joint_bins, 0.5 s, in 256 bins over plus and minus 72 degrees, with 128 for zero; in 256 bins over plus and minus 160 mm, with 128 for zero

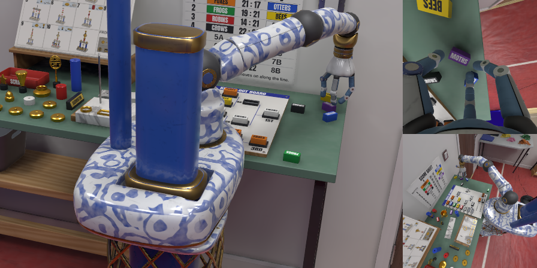R joints -133 -74 -130 44 -49 77 119, 613 -322 50, 0 0 -100, -67 -74 0, 45, tips 0 -60 147, 14 8 146, -14 8 147. Torso joints 584. Base. Camera -1262 -358 764, 88 23 -43, 27 -96 4

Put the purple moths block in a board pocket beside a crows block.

128 125 128 128 127 125 125 80 128 128 128 128 128 128 128 128 128 128 128 128 128
